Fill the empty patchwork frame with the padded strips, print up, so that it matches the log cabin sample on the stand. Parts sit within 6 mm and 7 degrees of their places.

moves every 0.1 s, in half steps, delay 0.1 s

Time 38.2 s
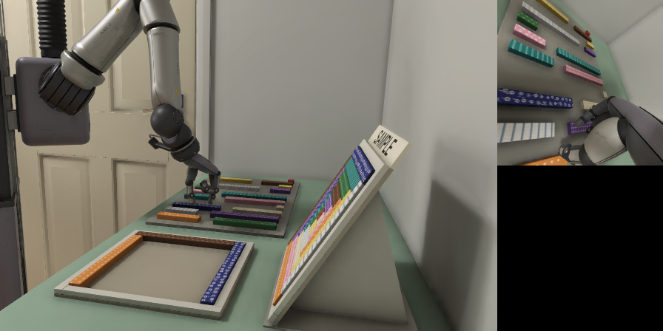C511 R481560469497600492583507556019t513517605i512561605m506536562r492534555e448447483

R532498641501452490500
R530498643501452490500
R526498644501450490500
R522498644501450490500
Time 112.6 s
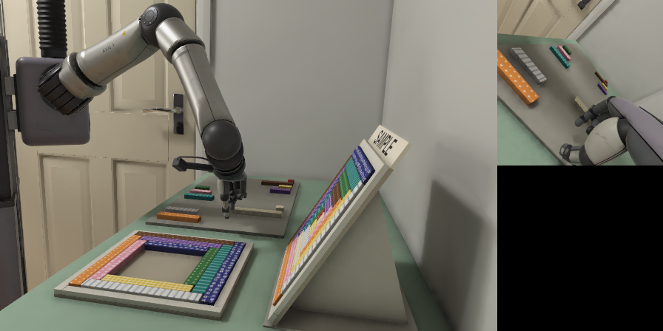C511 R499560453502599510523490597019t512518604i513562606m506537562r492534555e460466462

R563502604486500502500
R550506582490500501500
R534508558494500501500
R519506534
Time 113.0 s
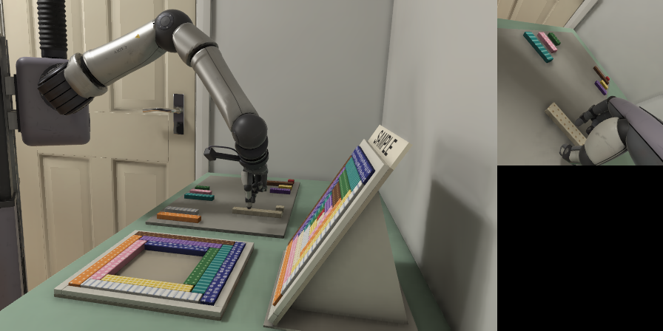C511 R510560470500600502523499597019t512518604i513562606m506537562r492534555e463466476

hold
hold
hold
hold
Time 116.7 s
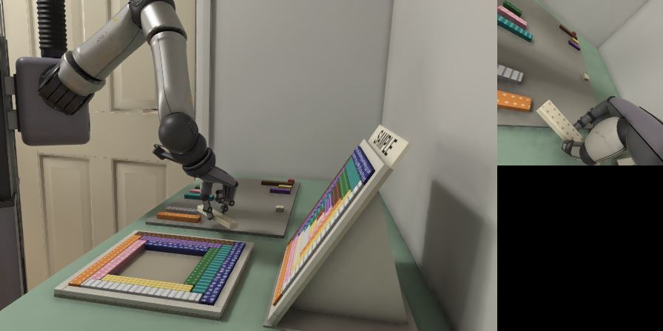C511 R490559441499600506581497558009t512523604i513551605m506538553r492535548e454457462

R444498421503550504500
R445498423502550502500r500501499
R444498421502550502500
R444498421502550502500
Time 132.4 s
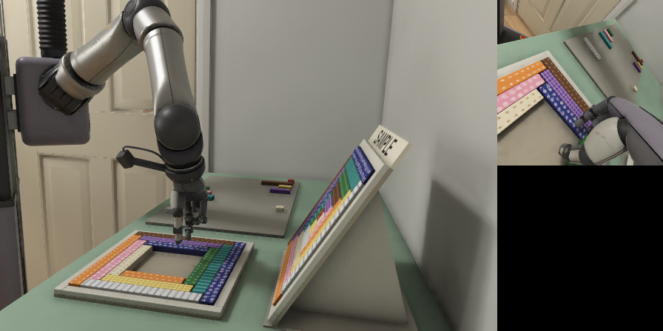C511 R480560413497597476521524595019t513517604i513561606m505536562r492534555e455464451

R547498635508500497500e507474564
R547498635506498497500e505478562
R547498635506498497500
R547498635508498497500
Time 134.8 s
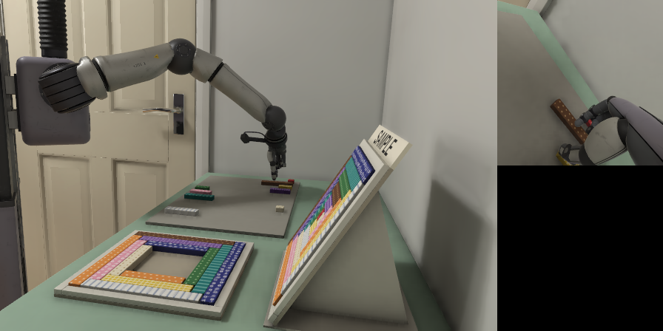C511 R528560543507600497520502598019t513517604i513561606m505536562r492534555e461478510

R505504523502500498500
hold
hold
hold
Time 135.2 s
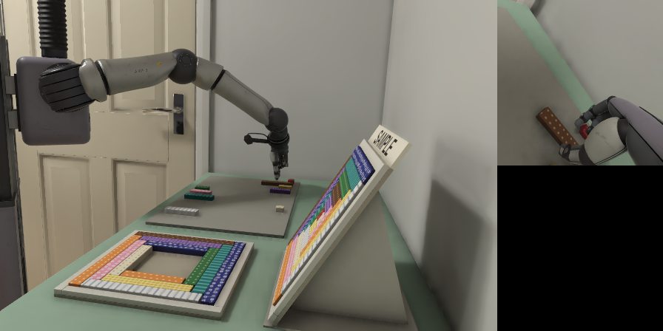C511 R530561549508600498519501598019t513517604i513561606m505536562r492534555e461483512

hold
hold
hold
R496496499
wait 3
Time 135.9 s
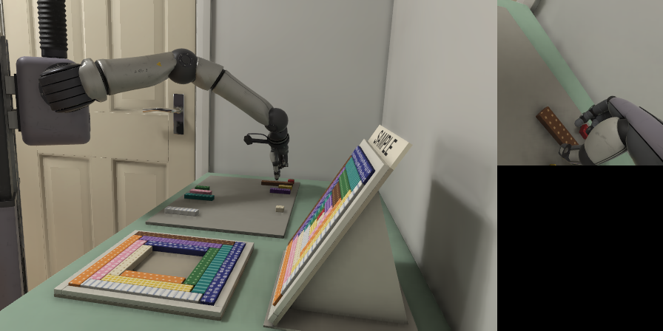C511 R530561549508600498519500598019t513517604i513561606m505536562r492534555e461483511

R496512503
R497524505
R497530505
R498526502t500504500i500495500
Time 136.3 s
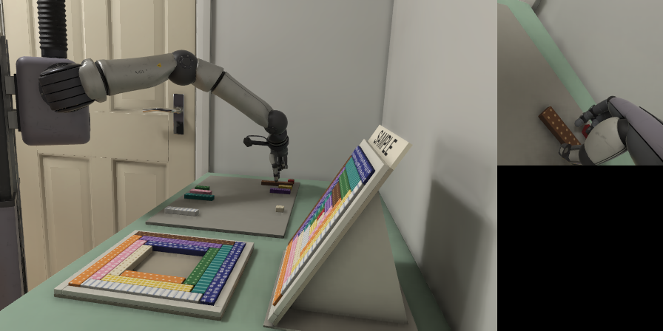C511 R530564549508600498519500598019t513517604i513561606m505536562r492534555e461484512

R498518500t500505500i500494500
R498512500t500505500i500494500
Rt499504500i500494500
Rt500504500i501494500
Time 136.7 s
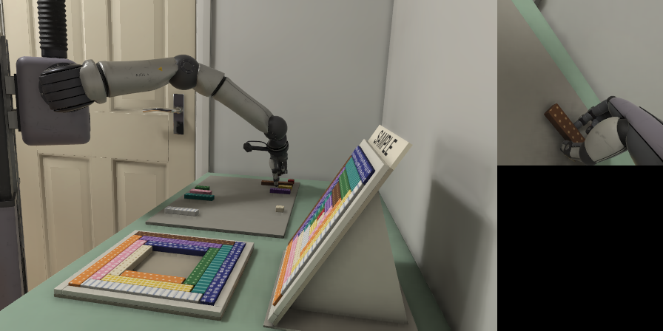C511 R530567549508600498519500598011t513522604i513555606m505536562r492534555e462487512

Rt500504500i501493500
R498498498t500501500i500497499
R496486499t500504499i501493498m500500499
R495470493t501509497i502490496m500500497r500500498
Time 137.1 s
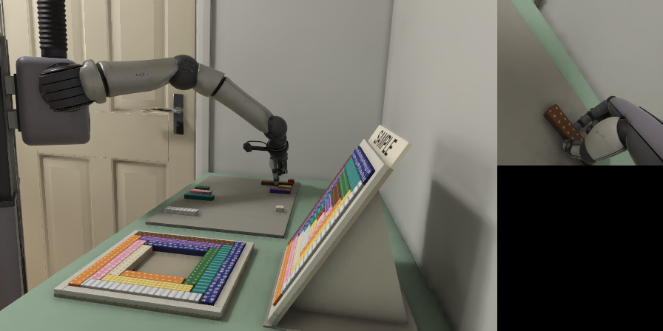C511 R530567549508600498519500598009t513523605i513553606m505537563r492534555e462487512

R488458471500508498500
R476458441500518498500t501510497i501491497m500500497r500500497
R465468410498528498500m500500497e479404469
R458480387498536498500t501509498r500500498
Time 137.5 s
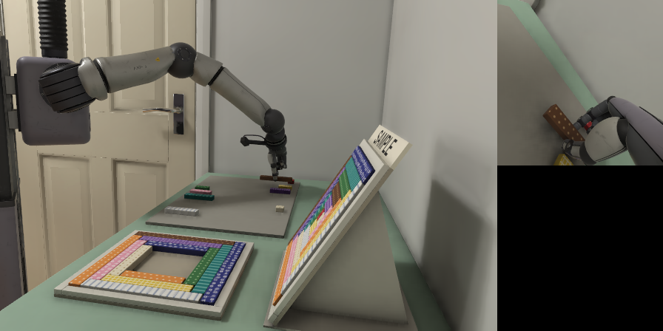C511 R528561543509600498525500597008t513524604i513551605m505537559r492534552e460479511

R452490377498538498500m500500497r500500498
R450496372496540499500
R448498372496540499500t501510498m500500497r500500498
R448498372496540501500
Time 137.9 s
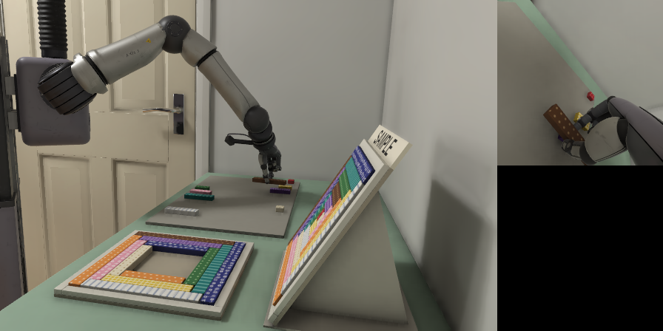C511 R521559523510599494546501589008t513524604i513551605m506537556r492534550e457464502

R450498372496540501500t501509498m500500498r500501498
R450500372496540501500
R452500371496540499500
R452500371496540499500m500501499r500501499
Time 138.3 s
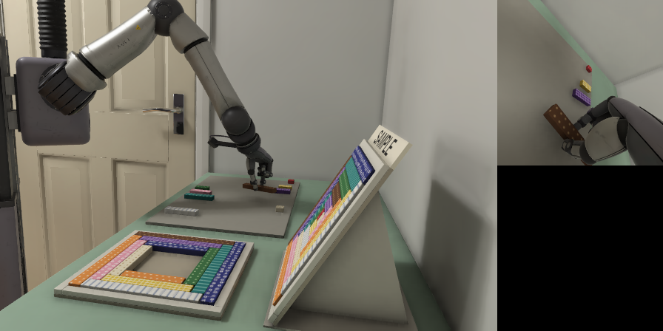C511 R514559502508599491565502576008t513524605i513552605m506537554r492535548e455456491

R452498371496540499500
R452498371496540499500
R454498371496542499500
R453500369496542499500
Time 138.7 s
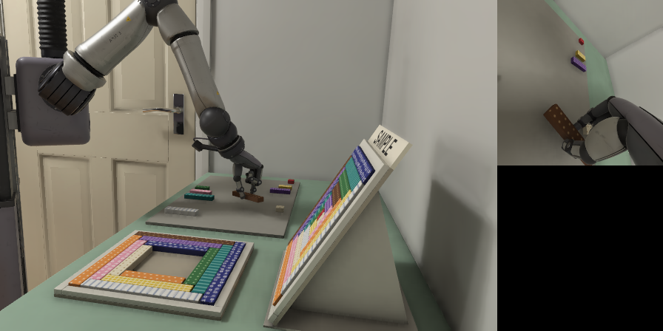C511 R506559480507599487580502560008t513524605i513552605m506538553r492536547e452451484

R453500369496540499500
R454498371496540499500
R454498371496540499500
R454498371496542499500
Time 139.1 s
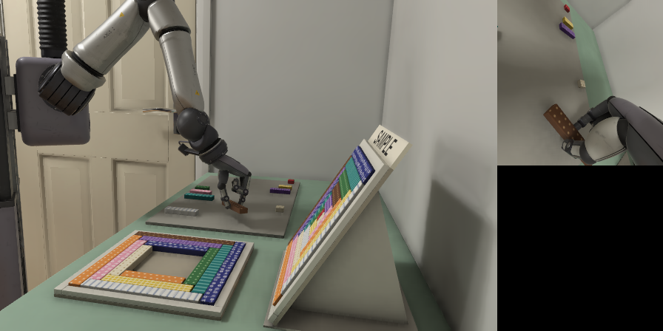C511 R498559458504599484592502539008t513524605i513552605m506538553r492536547e451450478

R454500371496542499500
R454500371496542499500
R454500371496540499500
R453498369496540499500
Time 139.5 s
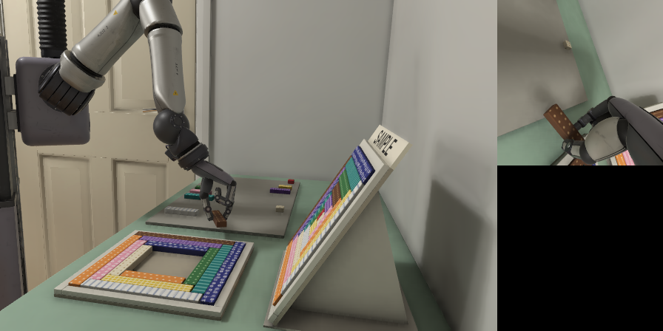C511 R491560437501598482599502517008t513524605i513552605m506538553r492536547e451451471

R453498369496540499500
R454498371496540499500
R457500381496538499500
R463504394496534499500
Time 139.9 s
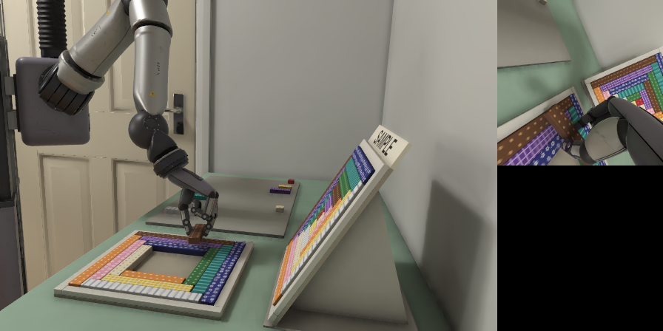C511 R484560418498598481600501497008t513524605i513552605m506538553r492536547e451453462

R470508419498526498500
R480510444498518498500
R488506469
R494502487
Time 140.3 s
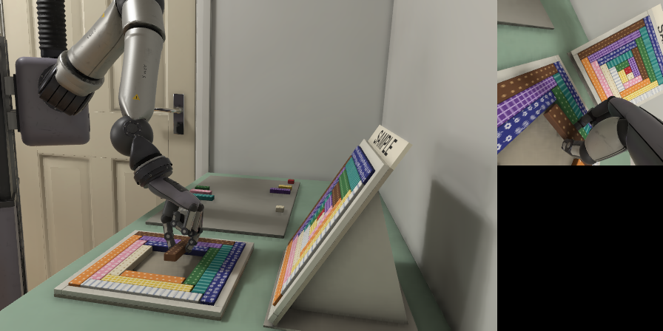C511 R479561402496598480598500480008t513524605i513552605m506538553r492536547e450456454

hold
hold
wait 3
R501500504
hold
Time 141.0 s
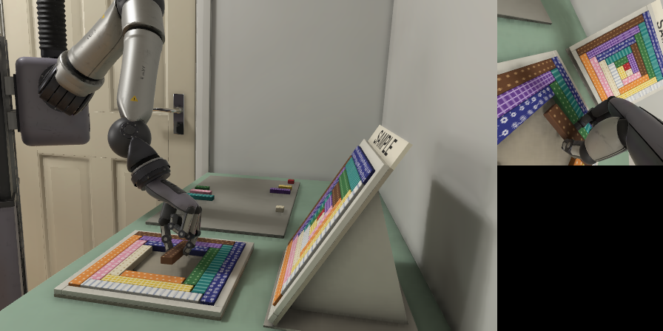C511 R478561401496598480598500479008t513524605i513552605m506538553r492536547e451457453

hold
hold
R500508502500502500500
R502516502
R503520506
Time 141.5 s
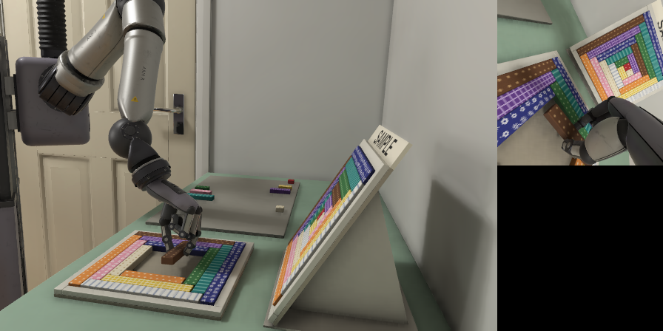C511 R479562401496598480598500479008t513524605i513552605m506538553r492536547e451457454

R503518510
R501514508506500499500
R501512506514500496500
R500512502520500495500
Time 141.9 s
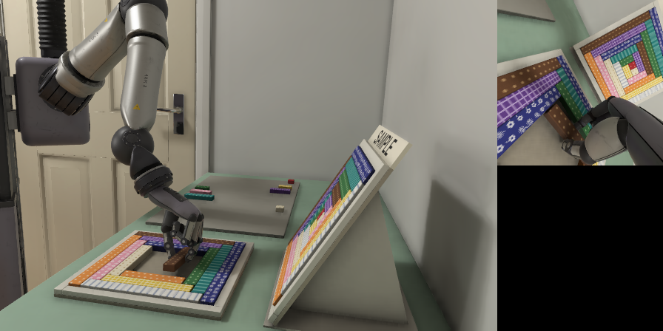C511 R479565402495598480598500478008t513524605i513552605m506538553r492536547e452459453

R500510500520500495500t501507498i501493498
R498506500513500494500t500502500i500498500
R498502502507500489500t500499500i500501500
R497496505499500478500t500498500i500502500
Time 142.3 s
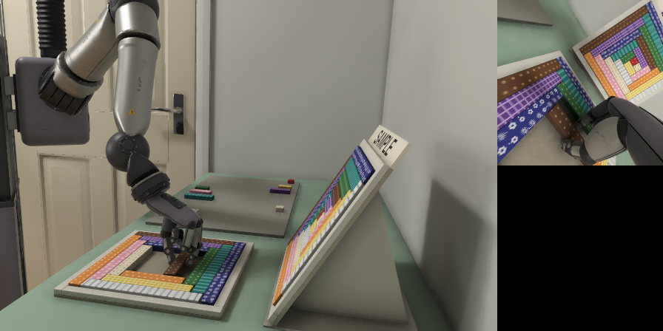C511 R479567402498600490598500478009t513524605i513552606m506538553r492536547e449460447

R495492505496500468500t501497500i500503500
R496490503492500461500t501496500i500504500
R502490500491500463500t500495500i500507500m500498503r500499503
R516492496492500473500t500497500m500500505r500498505
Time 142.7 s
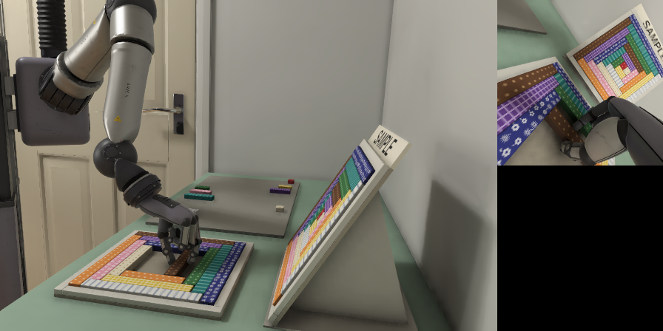C511 R479566403513599489596485479014t513520605i513555606m506538553r492536547e448461444

R525496494m500500505r500498505
R530498496m500500505r500499505
R526498496m500500504r500500503
R518500497m500500504
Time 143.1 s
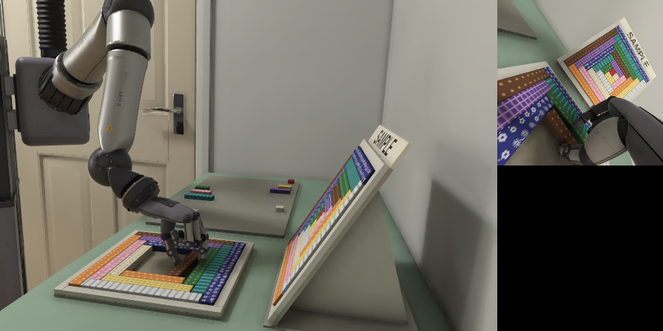C511 R483566402524596486594473479019t513517605i513561606m506537559r492533553e448463442

R510502499
Rr500500501
R502500502
hold
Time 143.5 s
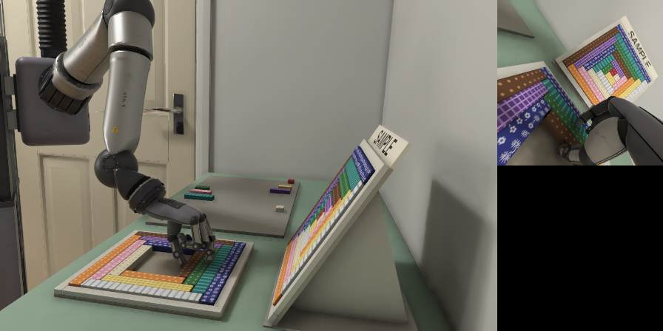C511 R485566401525596486594473479019t513517605i513561606m506537562r492534555e448464442

hold
R494498503
R486496504t500501500
R486488504
R489476508
R495468523500492502500
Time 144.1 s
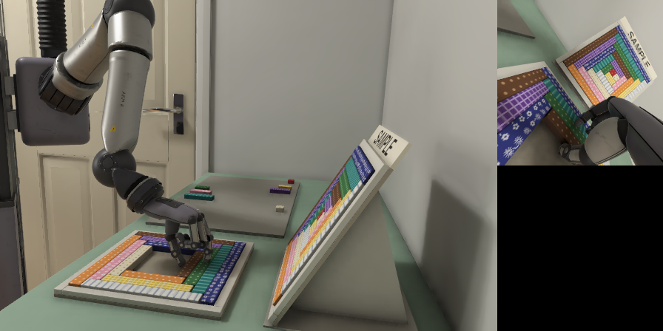C511 R484565402525596486594473479019t513517605i513561606m506537562r492533556e448463442

R498466545498480502500
R498472571499468506500
R498480589499460506500
R498490601497456508500
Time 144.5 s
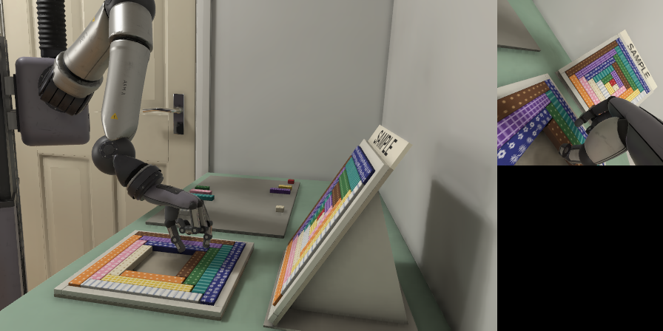C511 R483561407524596488596474488019t513518605i513561606m506537562r492533556e448459446

R497496605497454508500
R495498606497454510500
R493498608499452510500
R493498608499452510500e501482536
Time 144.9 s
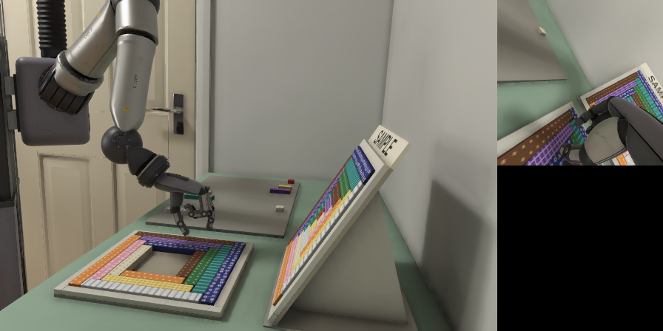C511 R483560422523597491597478509019t513518605i513561606m506537562r492533556e449455453

R493498608497452508500e499482536
R491498606497454508500
R491498608497454508500
R489498609497452510500
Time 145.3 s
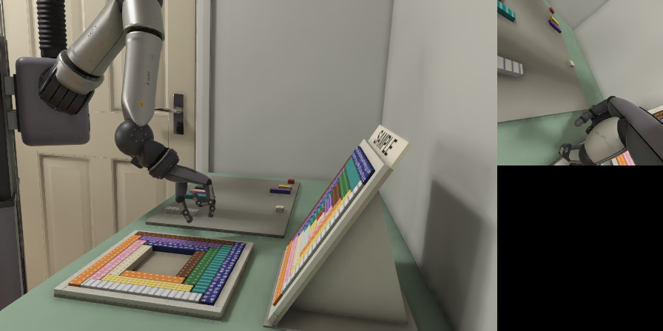C511 R482559441519598496591484538019t513518605i513561606m506537562r492533556e449452459

R489498609497452510500
R487498609499452510500
R487498609499454508500
R487498607499454508500
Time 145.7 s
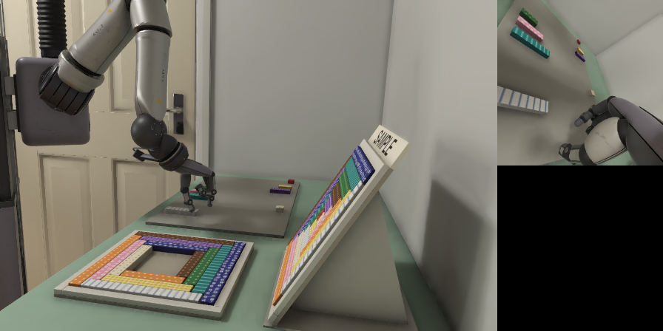C511 R481559459514599499578490561019t513518605i513561606m506537562r492533556e449449468

R487498609497454508500
R485498609497452510500
R483500609497452510500
R483500609497452510500
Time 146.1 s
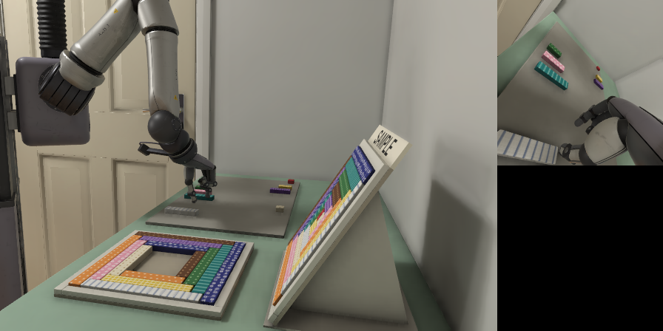C511 R478559477509600500560495580019t513518605i513561606m506537562r492533556e449448477

R483500607497454508500
R482500602499458508500
R483502591499462508500
R486506571499470506500
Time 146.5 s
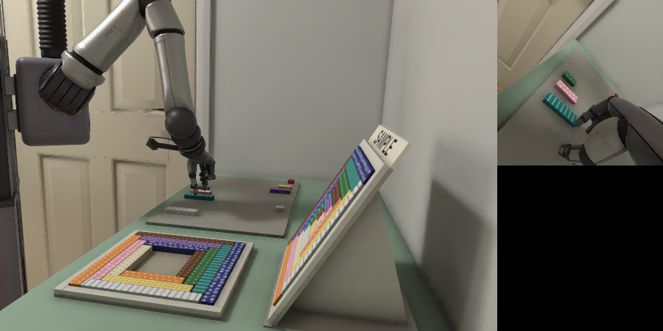C511 R476560494503600500538499593019t513518605i513561606m506537562r492533556e447447487

R491508550499478504500
R492506529500488502500
R496502515
hold
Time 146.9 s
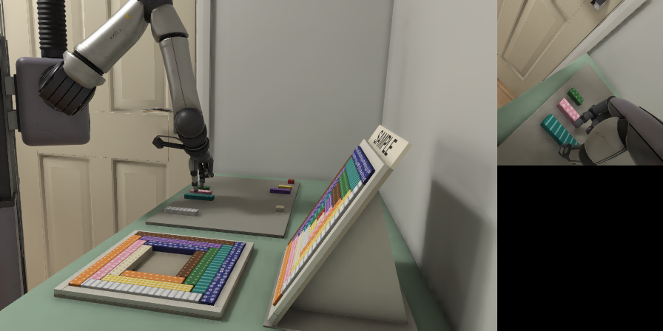C511 R474561504500600499524501597019t513518605i513561606m506537562r492533556e447448493

hold
hold
R500514500
R502526498e525520488
R502532498
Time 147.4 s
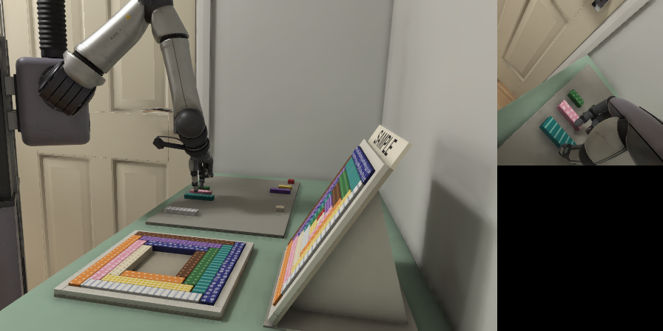C511 R474561505500600500523500597019t513518605i513561606m506537562r492533556e448449493

R500528500t500505500i500495500
R498518500t500506500i500494500
R498512502i500494500
Rt500505500i500494500
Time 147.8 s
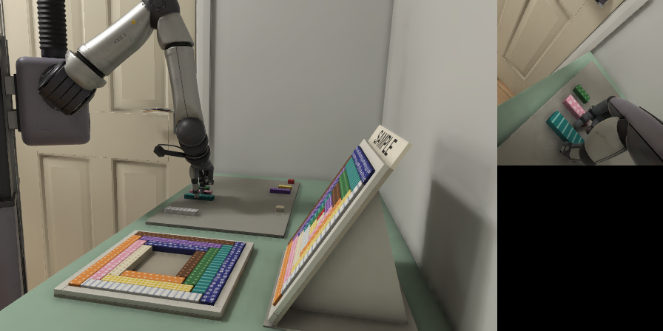C511 R474566504500600500523500597014t513521605i513558606m506537562r492533556e452452491

Rt500505500i500494500
R498500500t500503500i501493500
R498498500t500504498i501495498
R498486498t501508497i502491496m500500497r500500498
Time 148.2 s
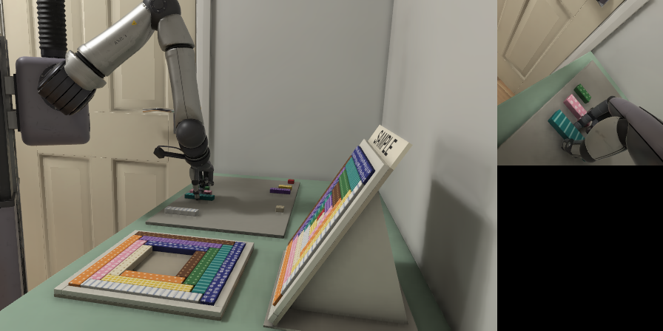C511 R474567504500600500523500597008t513524605i513553606m506537562r492533556e452453491

R499472494t501510497i501491496
R498460470r500500497
R496458440500500502500m500500497
R497468408501498504500i501492498r500500498
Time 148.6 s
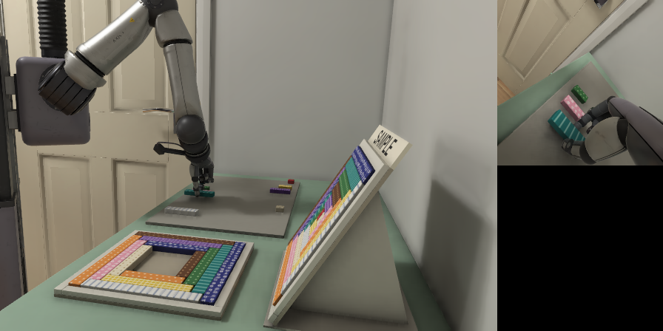C511 R474564503500600500523500597008t513524604i513552605m506537560r492534553e450450491

R496482385501498506500m500500497r500500498
R496492373
R495496367501500506500m500500497r500500498
R495498367
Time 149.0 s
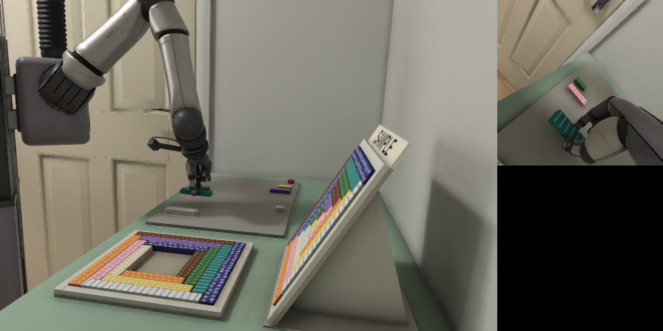C511 R474560486498600501523500597008t513525604i513552605m506537557r492534551e450449484

R495498365499500506500m500500498r500500498e521526432
R495500365499500506500m500500498r500501498
R493500366
R495500367501500506500
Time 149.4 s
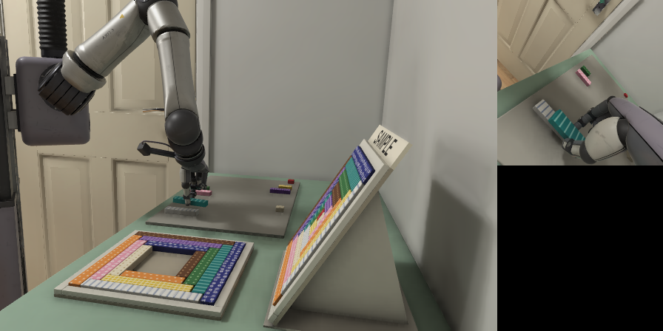C511 R474559464495600501523500597008t513525604i513553605m506537554r492534549e454453473

R495500367
R495500367499498506500r500501499
R495500367
R495498367499500504500e501552419
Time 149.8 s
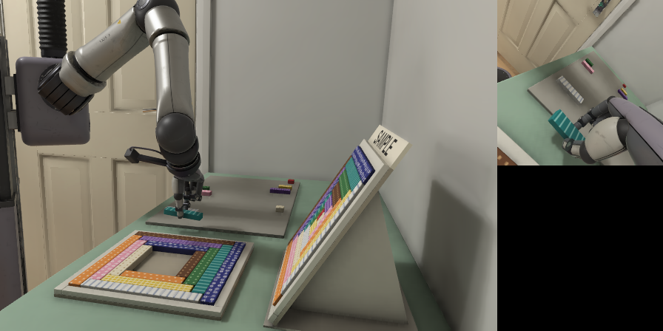C511 R473560442492600502522499597007t513525604i513553605m506537553r492535548e457460462

R493500368501500504500e494556416
R495502378501500504500e491558419
R495506392499500504500e488556427
R496510418499500504500
